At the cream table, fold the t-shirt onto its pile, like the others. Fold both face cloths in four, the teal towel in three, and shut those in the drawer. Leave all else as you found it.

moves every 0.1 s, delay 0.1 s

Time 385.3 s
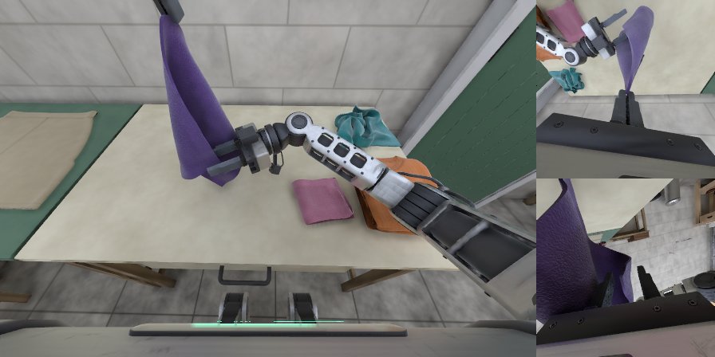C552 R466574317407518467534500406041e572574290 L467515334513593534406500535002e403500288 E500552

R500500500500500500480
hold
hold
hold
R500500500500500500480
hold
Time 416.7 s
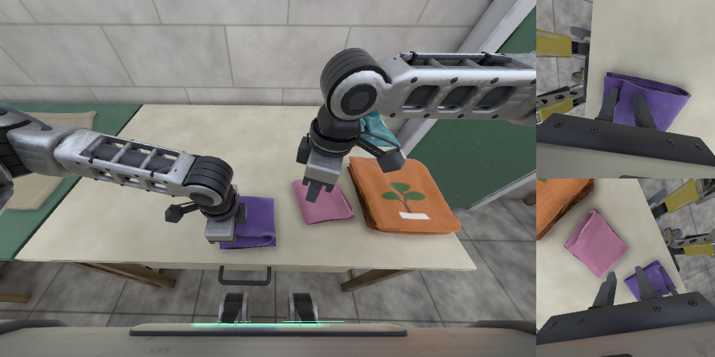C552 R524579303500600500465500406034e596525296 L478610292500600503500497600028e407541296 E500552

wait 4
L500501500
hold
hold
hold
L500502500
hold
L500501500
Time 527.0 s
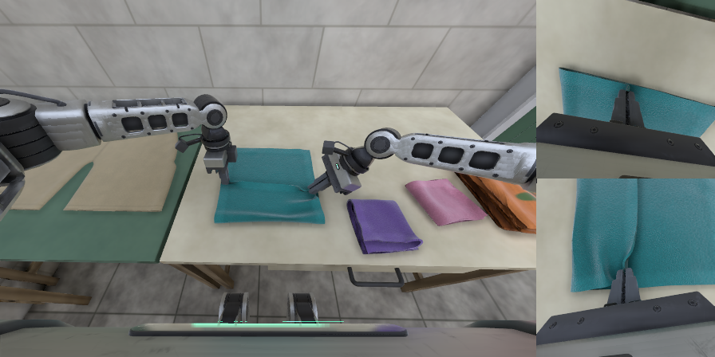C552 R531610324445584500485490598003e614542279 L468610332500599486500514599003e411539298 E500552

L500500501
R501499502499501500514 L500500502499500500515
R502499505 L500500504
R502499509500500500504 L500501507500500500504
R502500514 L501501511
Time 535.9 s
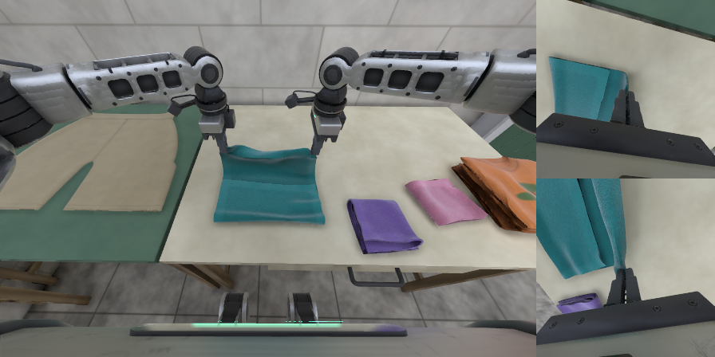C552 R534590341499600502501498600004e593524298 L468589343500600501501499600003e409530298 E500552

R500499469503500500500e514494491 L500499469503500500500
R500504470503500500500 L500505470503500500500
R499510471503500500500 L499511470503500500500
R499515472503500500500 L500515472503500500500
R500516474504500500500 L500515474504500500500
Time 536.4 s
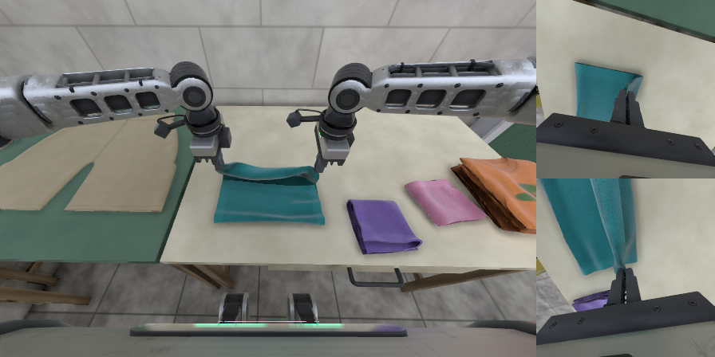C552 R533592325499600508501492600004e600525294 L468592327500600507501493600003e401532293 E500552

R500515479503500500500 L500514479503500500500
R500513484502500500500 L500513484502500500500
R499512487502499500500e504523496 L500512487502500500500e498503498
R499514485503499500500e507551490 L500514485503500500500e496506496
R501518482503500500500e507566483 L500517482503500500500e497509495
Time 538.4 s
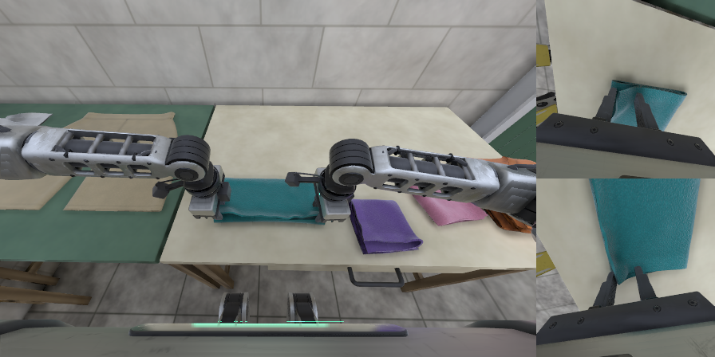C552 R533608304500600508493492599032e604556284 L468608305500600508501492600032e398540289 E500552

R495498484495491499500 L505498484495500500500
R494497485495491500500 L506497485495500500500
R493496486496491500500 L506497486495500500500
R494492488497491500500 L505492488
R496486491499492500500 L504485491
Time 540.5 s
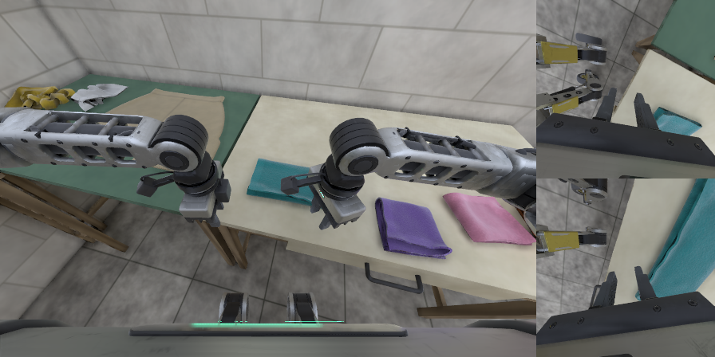C552 R530596295500600500466500594032e599552289 L471596296500600500501500600032e397535286 E500552

B471499558
B476499547
B483499532
R501500500 B492499516
L501500501 B496500500
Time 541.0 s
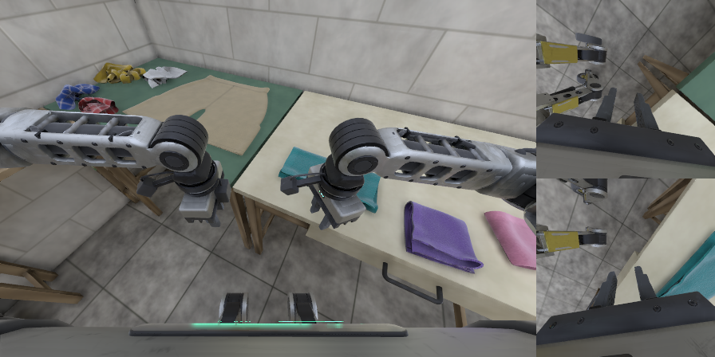C552 R530596295500600500466499594032e601552289 L471596297500600500501500600032e399536291 E500552

B493500484
B485501468
R501499498500501500500 L501499499 B477501454
L501500500 B470502443
R501500499 L501500500 B466502435
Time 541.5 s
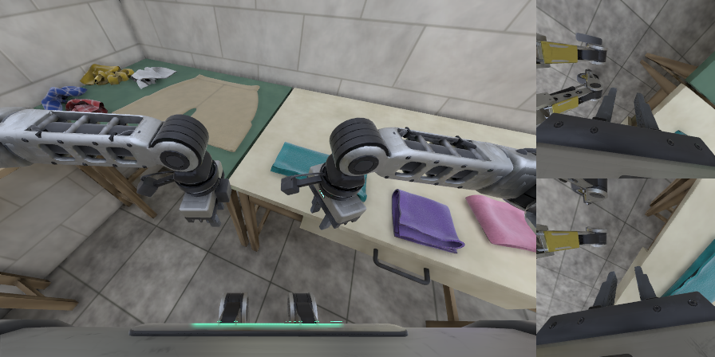C552 R530596295500600500467500594032e603551284 L471596296500600500501500600032e401535291 E500552

B464502430
B464502428
B465502431
L500500500 B468502437
B473502446
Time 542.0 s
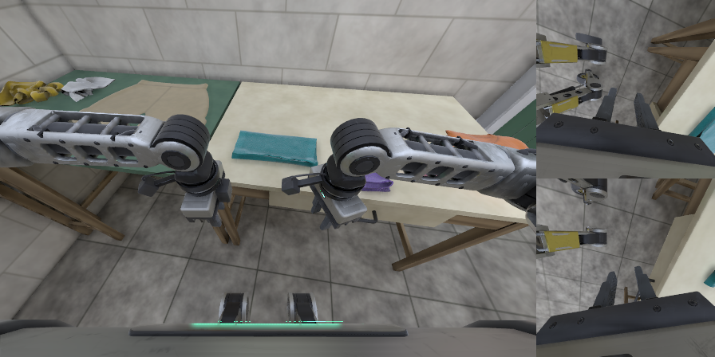C552 R530596295500600500467500594032e603551284 L471596297500600500501500600032e401536292 E500552

B479501458
B487500473
B494500489
R499500501 L499500501
hold
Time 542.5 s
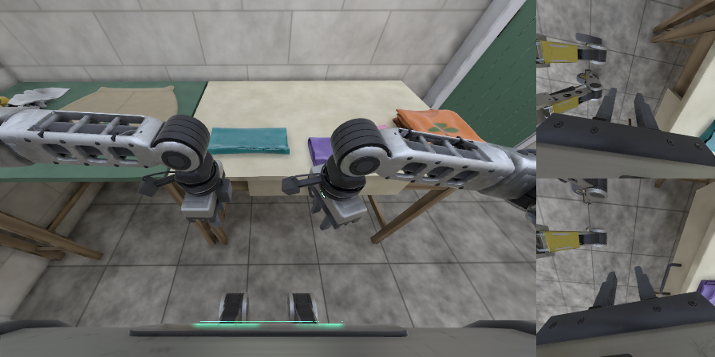C552 R530596295500600500467500594032e601552288 L471596297500600500501500600032e399536291 E500552

L499500500
hold
hold
R502500501500496500500 L500500501
R504501502501492499500 L499499503
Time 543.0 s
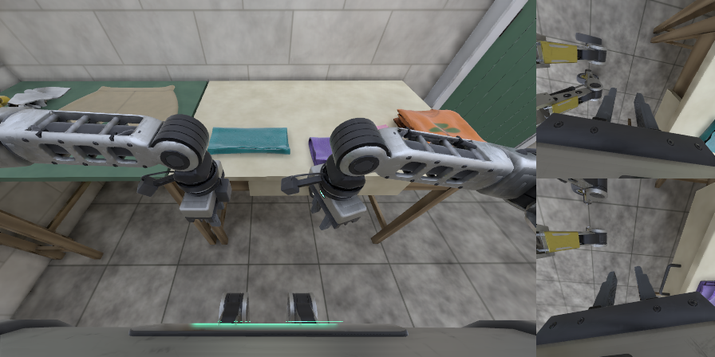C552 R530596295500600500467500594032e602551288 L471596297500600500501500600032e399536291 E500552

R506502503502487499500 L498498505
R507502504502483499500 L498497506501499500500
R508502505502482499500 L498497507
R508503505503482499500 L498498508
R508503504503482499500 L498498508501499500500
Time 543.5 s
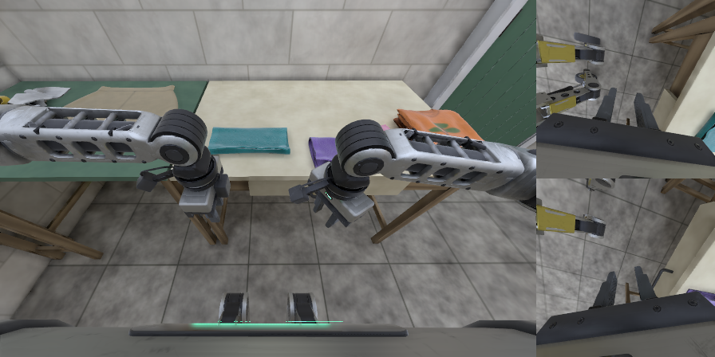C552 R533597297501600504442498582032e605550286 L470595300500600501500499600032e398535290 E500552

R508503504502482498500 L498497507501499500503
R508503505502482498500 L498497507
R508503505502482499500 L498498508501500500500
R507503505503482499500 L498498508
R507504505503482499500 L498498508501499500500
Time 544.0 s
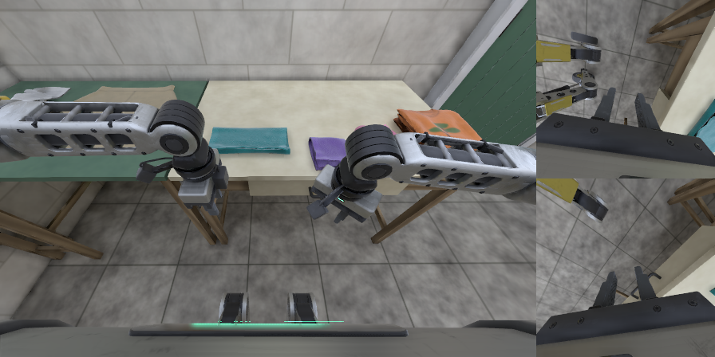C552 R538599299501600509418496557032e609548283 L469594304500600502500498600035e398534290 E500552

R507504505502482498500 L498498508
R508504504502482498500 L499498508
R507504505503482498500 L499498509
R507504505503482498500e507494494 L499498509501500500500
R507504504503482497500e504494496 L498497509
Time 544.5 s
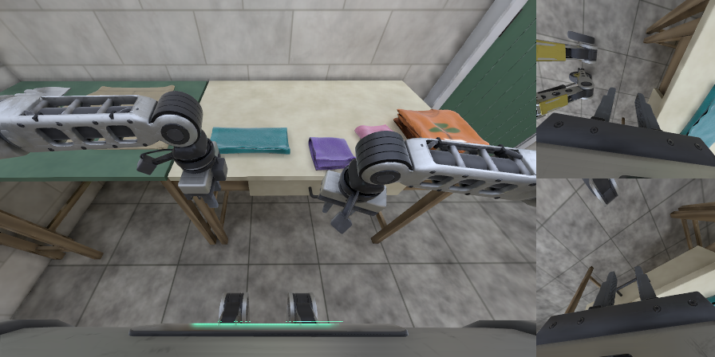C552 R542601302501599514404497526032e612546279 L468593308500600503499497600035e398533290 E500552

R506504505504483496500e504496497 L498497509501499500503
R506504504504483495500 L498498509501499500500
R507504504505483495500 L499498510501500500500
R507505505505483495500 L499497510
R507506505504483495500 L499497510501500500500
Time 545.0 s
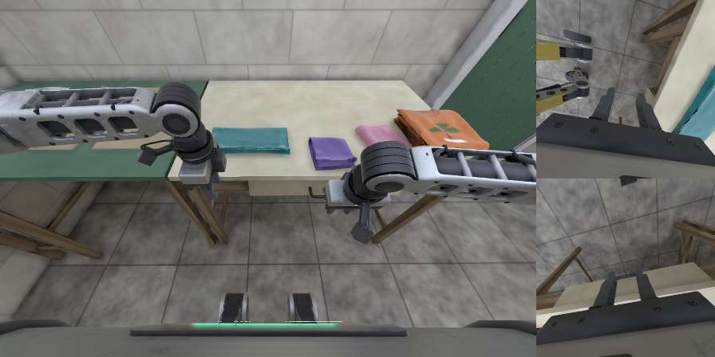C552 R545603305503597522400504494032e614545277 L467591313500600505498495600038e398532290 E500552

R506505505504483495500 L498498510502500500500
R506505504504483495500 L498498510
R506506505505483495500 L498497510
R506507505505483495500 L499497511501500500500
R505506505504483495500 L499498511
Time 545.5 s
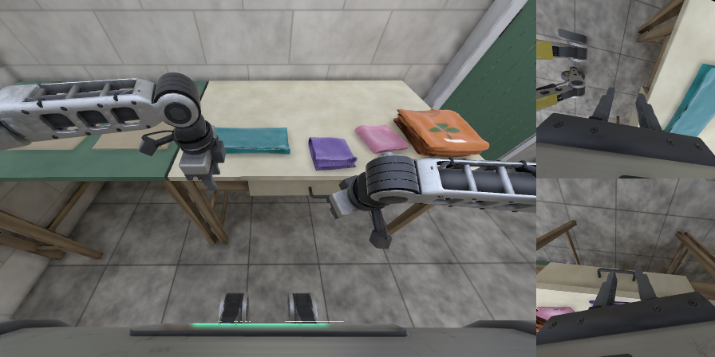C552 R549607307503595531408515463032e617544274 L466590319500600506498494600038e398532291 E500552

R505506505504483495500 L498498511501500500500
R505507506504483495500 L498498511
R505508506504483495500 L498498512501500500503
R505508508505484495500 L499499512
R505509508505484494500e501497498 L499499512502500500500
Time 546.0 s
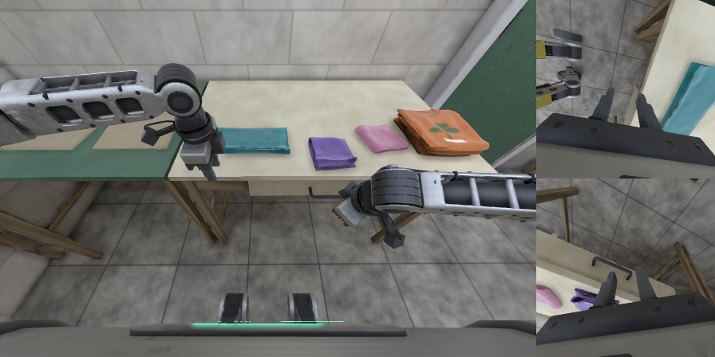C552 R551610310501592539426527438032e619544270 L465589325500600508498492600041e399532291 E500552

R504509509506484492500 L498499511
R503509510506485491500 L498499512
R503511510506486491500 L498499513501500500500
R503512511506486491500 L498499513502500500500
R503513512506485491500 L498499513e504496503
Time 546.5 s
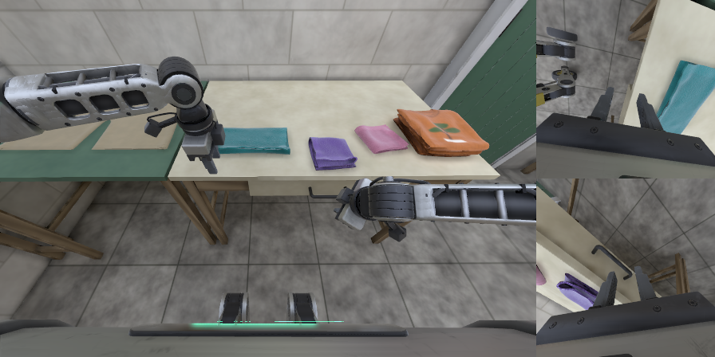C552 R553616316502587549452544424032e618545272 L464588332500599510498490599041e400531292 E500552

R503513514506485491500 L498499513501500500500
R504514514506485491500 L498498514501500500500
R503514514506485491500 L498499514501500500503
R502515515506486491500 L498499514502500500500
R502515515506486491500 L497500514
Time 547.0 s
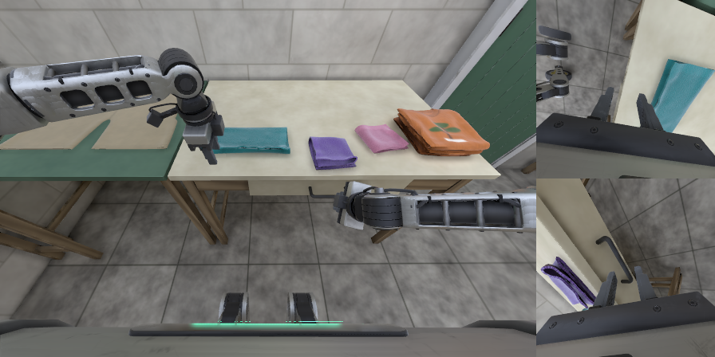C552 R555623323501581559483558421032e616547273 L463587339500599512498488599041e402530294 E500552

R502512513505488493500 L498500512
R501508509503492495500 L499500508501500500500
R500504505501496497500 L500500504
hold
R500500500 L500500500
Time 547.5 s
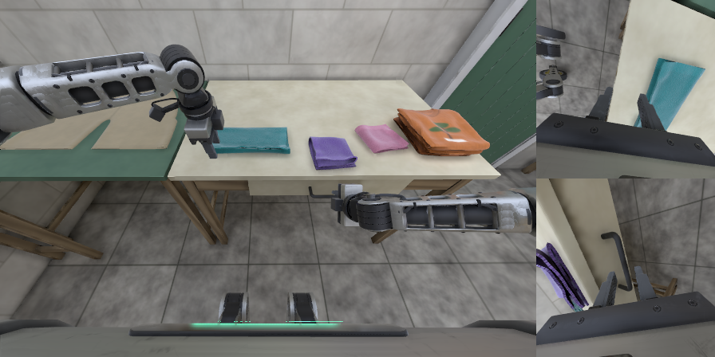C552 R555628328499577564502564423032e615549275 L462587343500599514498486599044e403530294 E500552

hold
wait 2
R500502502e498498503
R500506505
R500509509501500500500
R500512511
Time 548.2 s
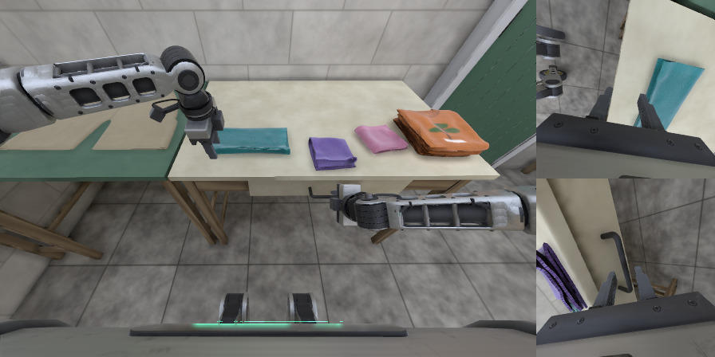C552 R555631330499577564501564423032e614550276 L462588343500599514498486599044e403530294 E500552

R500512512
R500513512
R500513512
R500512511
R500509509
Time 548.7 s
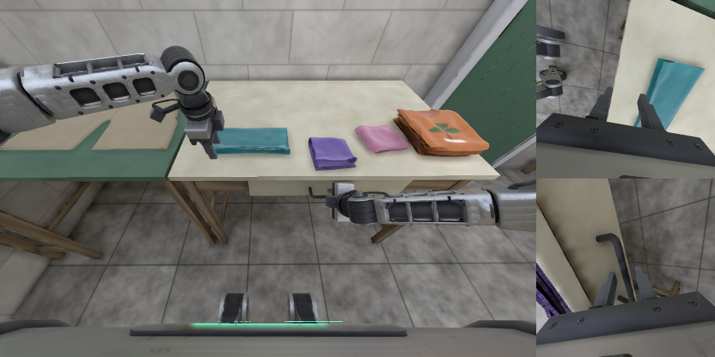C552 R555638337499576565501565424032e610553279 L462588343500599514498486599044e403530294 E500552

R500507506
R500504503
hold
hold
hold
R500500500500500500468
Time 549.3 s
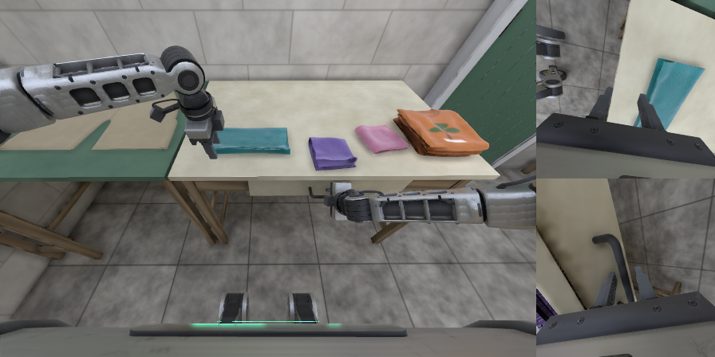C552 R555639338499576565501565424032e609554280 L462588343500599514498486599044e403530294 E500552

hold
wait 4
R500500499
R500500497
R500500495
R500500492
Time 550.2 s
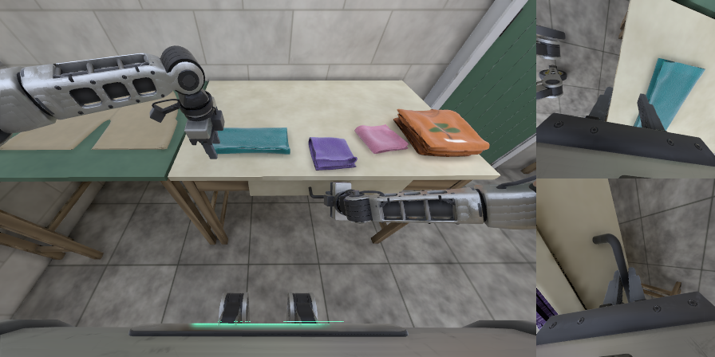C552 R555639338499576565501565424012e609554279 L462588343500599514498486599044e403530294 E500552

R500500490
R500500488
R500500488
R500500489
R500500489
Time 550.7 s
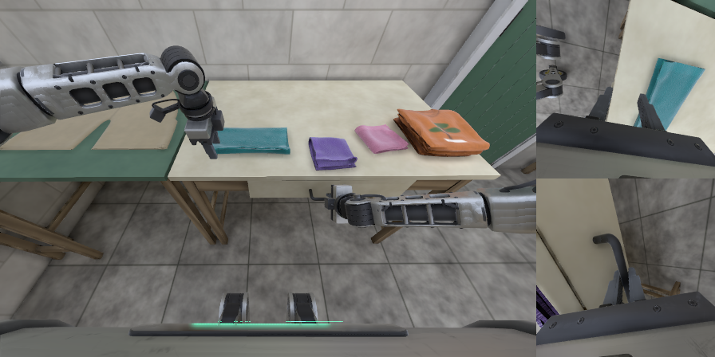C552 R555639335499576565502565424012e610555278 L462588343500599514498486599044e403530294 E500552

R500500488
R500500488
R500500488
R500500490
hold
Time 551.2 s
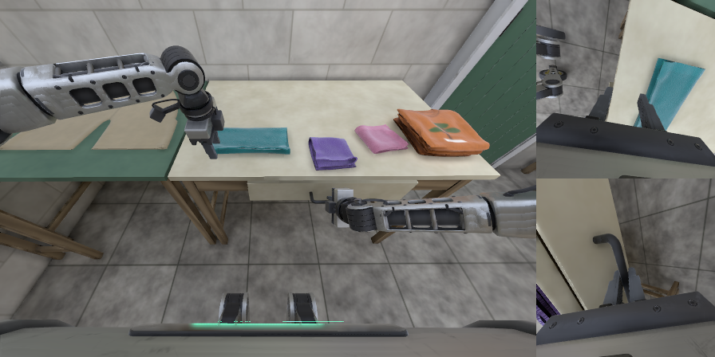C552 R555639332499576565502565424012e611555277 L462588343500599514498486599044e403530294 E500552

hold
R500500493
R500500489
R500500483
R500500476
R501500470
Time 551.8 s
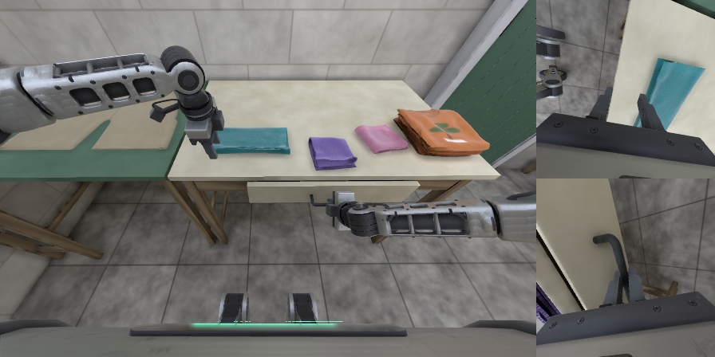C552 R555639328499576565502565424012e612555275 L462588343500599514498486599044e403530294 E500552

R501500468
R500500468498500501500
R500500468
R501500468
R501499468
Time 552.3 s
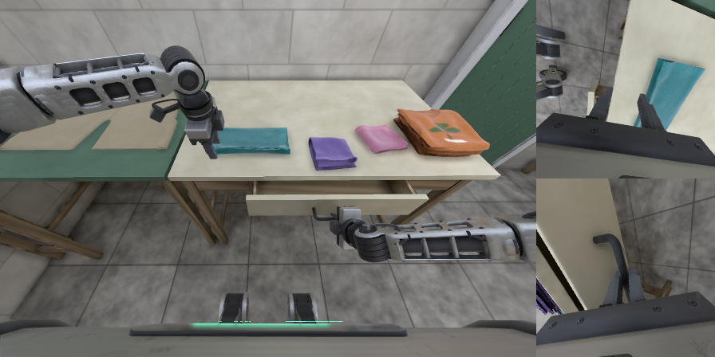C552 R555639314499576565502565424012e615557269 L462588343500599514498486599044e403530294 E500552

R501499468
R501499468
R501499468
R501499468
R501499468
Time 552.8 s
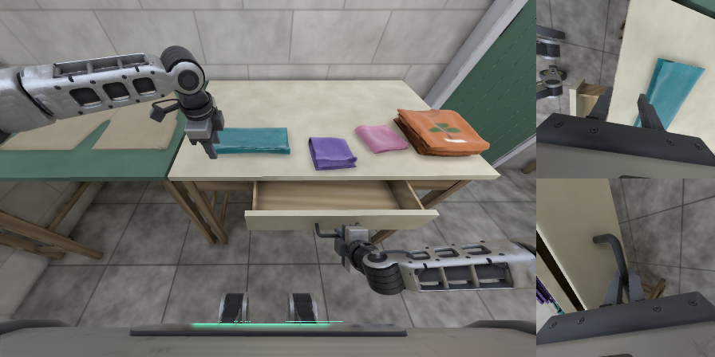C552 R556639300499576565502565424012e617559263 L462588343500599514498486599044e403530294 E500552

R501499468498501500500
R501499468
R501499468
R501499468
R501499468
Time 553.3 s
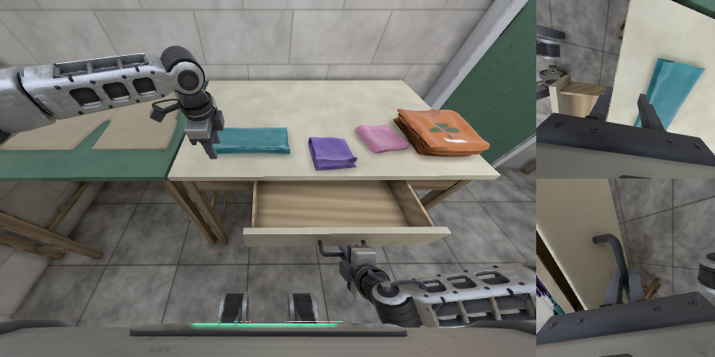C552 R556639287499576564501564424012e619561258 L462588343500599514498486599044e403530294 E500552

R501499468
R501498472
R501498479
R501498487
hold
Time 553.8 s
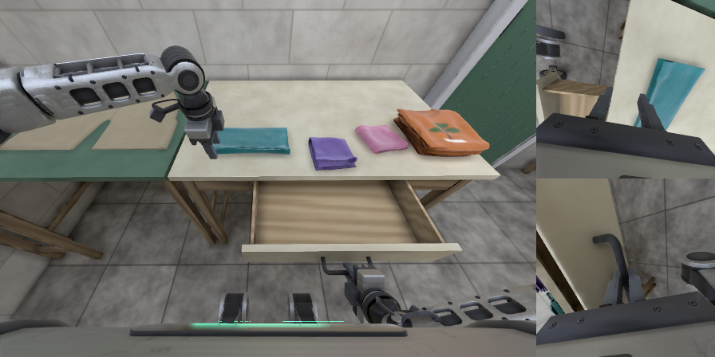C552 R556639277499577564501564423012e619563254 L462588343500599514498486599044e403530294 E500552

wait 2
R501499492
R502499488
R502499483
R502499480
R502499480
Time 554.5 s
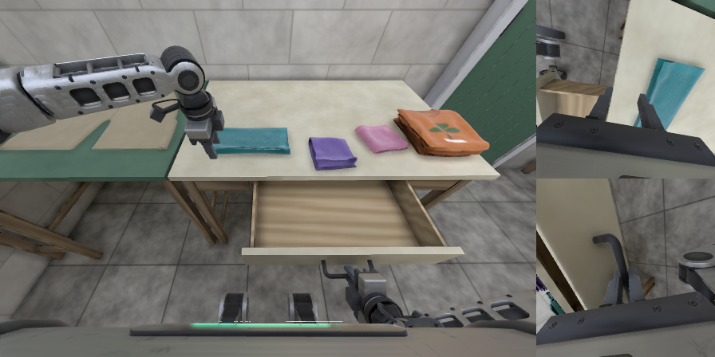C552 R556639274499576564501564424012e619564253 L462588343500599514498486599044e403530294 E500552

R502499481
R502499485
hold
hold
hold
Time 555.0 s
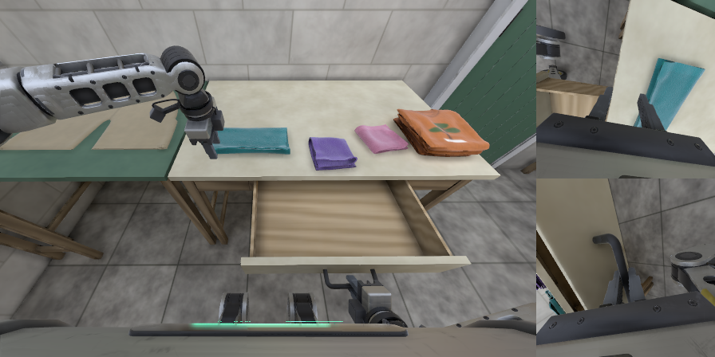C552 R556639270499576564501564424012e619565251 L462588343500599514498486599044e403530294 E500552

R502499494498501501518
R502498494498501501520
R501493492
R500489490
R500483486496500500500
R501480485493500500500
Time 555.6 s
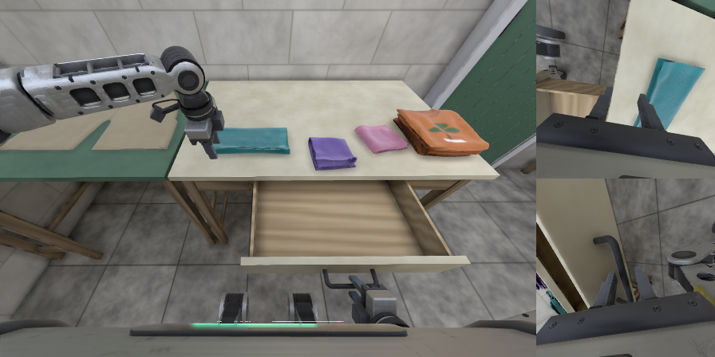C552 R556636265499578562500562422032e621562249 L462588343500599514498486599044e403530294 E500552

R500487491495500500500
hold
R500500500
hold
R500498500
R500493502498500500500 L500500501
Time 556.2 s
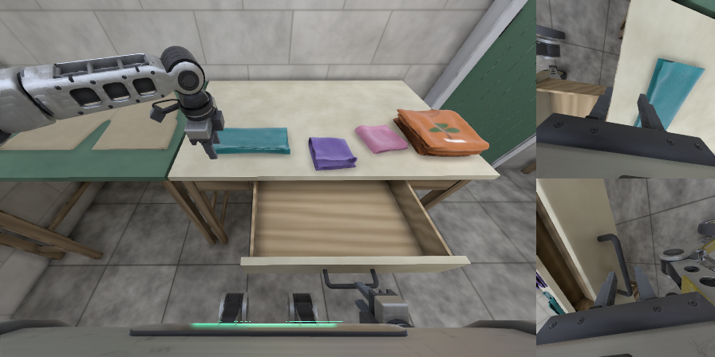C552 R557631262499582558500558418032e622560248 L462588343500599514498486599044e403530294 E500552

R500492503 L499500502
R500496502499500500500 L500500502501500500500
L500500501
hold
hold
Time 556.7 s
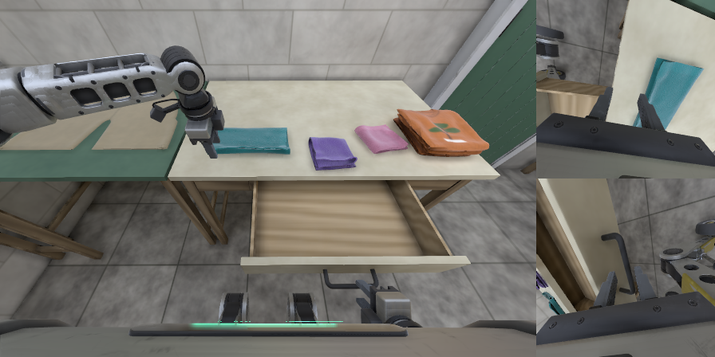C552 R557629263499583556501556417032e623558248 L462588344500599515498485599044e403530294 E500552

R501497504504500500500
R502493508508500500503 L500501500
R504488513512500499500 L500501500501501501500
R505484518515499499500 L499501501502501501500
R506482521516499500500 L500500502
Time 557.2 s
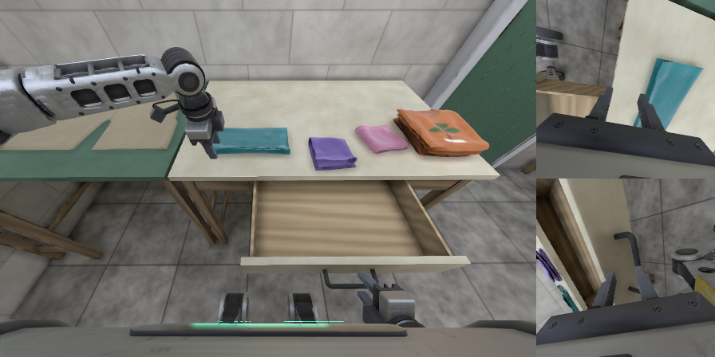C552 R558624268499572569501569428035e624557246 L462588344499599516499484599044e403531294 E500552

R508480523517500500500 L500501502501500500500
R509477527518500500500 L500501503
R508477530516500500505 L500501504
R504483534511500500500 L500500504
R501490540506500500506 L500501504
